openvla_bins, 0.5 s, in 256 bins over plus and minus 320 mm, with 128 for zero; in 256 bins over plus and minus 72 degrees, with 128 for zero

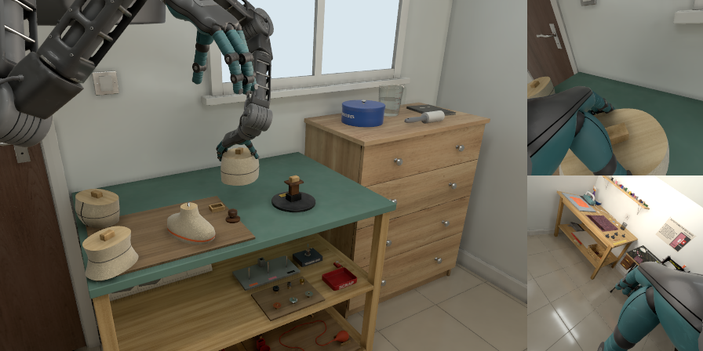R -66 -151 626, 5 90 42, 77 24 -59, 96, tips 15 -12 123, 21 106 124, 4 106 125, -13 107 122. L -86 -72 1384, 15 65 75, 96 10 -27, 96, tips 15 16 121, 22 -107 123, 4 -107 125, -13 -106 122. Base. Camera 649, -1 -93 -38

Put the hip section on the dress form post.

128 128 128 128 128 128 255 128 128 128 128 128 128 128 128 128 128 128 128 166 122 128 129 162 142 248 128 128 128 128 128 128 128 128 128 128 128 128 128 128 128
